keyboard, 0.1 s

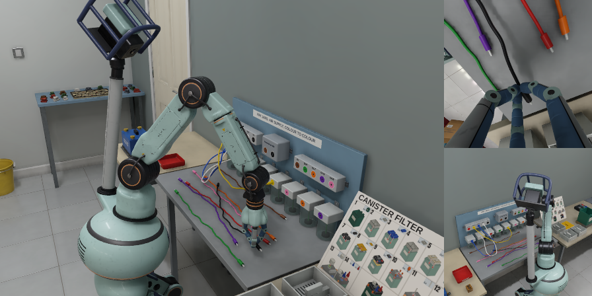R 113 812 1138, 0 100 1, 86 0 -52, 0, tips 0 -2 147, 10 6 145, -8 3 148. Base. Camera 871, 0 37 93, 100 0 0

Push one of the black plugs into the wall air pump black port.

> z24
